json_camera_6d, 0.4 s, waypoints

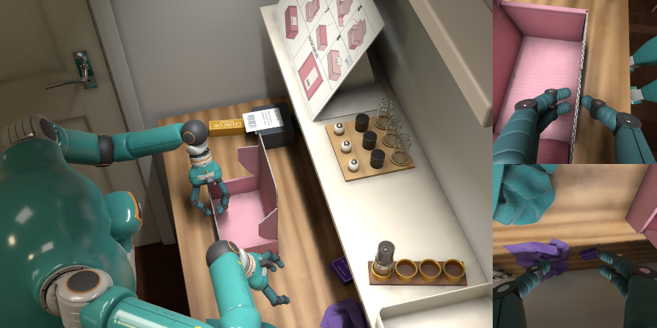R 81 284 1601, 56 36 74, -21 -80 56, 72, tips 0 -45 145, 12 44 147, -12 44 147. L -89 128 1865, 21 90 38, -95 27 -12, 15, tips 0 19 144, 12 -14 146, -12 -13 145. Base. Camera 1595, -6 -62 -79
{"right": {"position": [0.081, 0.284, 1.601], "rotation": [-0.799, 0.472, 0.373, -0.215, -0.803, 0.556], "gripper": 0.072, "thumb": [0.000, -0.045, 0.145], "index": [0.012, 0.044, 0.147], "middle": [-0.012, 0.044, 0.147]}, "left": {"position": [-0.089, 0.128, 1.865], "rotation": [0.213, 0.338, -0.917, -0.955, 0.272, -0.121], "gripper": 0.015, "thumb": [0.000, 0.019, 0.144], "index": [0.012, -0.014, 0.146], "middle": [-0.012, -0.013, 0.145]}, "base": [0.000, 0.000, 0.000]}

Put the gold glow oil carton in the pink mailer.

{"right": {"position": [0.089, 0.299, 1.594], "rotation": [-0.809, 0.494, 0.320, -0.218, -0.757, 0.616], "gripper": 0.072, "thumb": [0.000, -0.045, 0.146], "index": [0.012, 0.044, 0.147], "middle": [-0.012, 0.044, 0.147]}, "left": {"position": [-0.097, 0.067, 1.859], "rotation": [0.323, 0.346, -0.881, -0.922, 0.326, -0.210], "gripper": 0.022, "thumb": [0.000, 0.020, 0.145], "index": [0.012, -0.019, 0.146], "middle": [-0.012, -0.019, 0.147]}, "base": [0.000, 0.000, 0.000]}
